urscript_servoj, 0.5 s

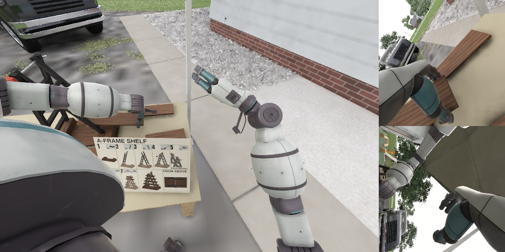R joints 48 8 -37 109 111 -39 -116, 588 256 1189, 48 88 -3, -65 38 66, 64, tips 21 16 153, 34 100 154, 9 100 154. L joints 38 84 -53 107 28 -69 82, 498 670 799, -23 23 -95, -73 -68 1, 102, tips 22 1 154, 30 -121 154, 6 -121 154. Torso joints 508. Base. Head 34 50. Camera 160 43 1474, 53 35 -77, 55 -83 0
servoj([0.8293, 0.1447, -0.6453, 1.8946, 1.9359, -0.6857, -2.0169]) # right
rq_move(118) # right
set_thumb([0.021, 0.016, 0.153]) # right
set_index([0.034, 0.100, 0.154]) # right
set_middle([0.009, 0.100, 0.154]) # right
servoj([0.6655, 1.4586, -0.9260, 1.8608, 0.4943, -1.2002, 1.4285]) # left
rq_move(36) # left
set_thumb([0.022, 0.001, 0.154]) # left
set_index([0.030, -0.121, 0.154]) # left
set_middle([0.006, -0.121, 0.154]) # left
set_torso([0.508])
set_base([0.000, 0.000, 0.0000])
set_head([0.5853, 0.8741])

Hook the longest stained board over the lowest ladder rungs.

servoj([0.8299, 0.1450, -0.6460, 1.8946, 1.9345, -0.6844, -2.0156]) # right
rq_move(117) # right
set_thumb([0.021, 0.015, 0.153]) # right
set_middle([0.009, 0.099, 0.154]) # right
servoj([0.5866, 1.7076, -0.9853, 1.9123, 0.5447, -0.8767, 1.5999]) # left
rq_move(68) # left
set_thumb([0.023, -0.026, 0.154]) # left
set_index([0.030, -0.101, 0.156]) # left
set_middle([0.006, -0.112, 0.154]) # left
set_base([0.000, 0.000, -0.0001])
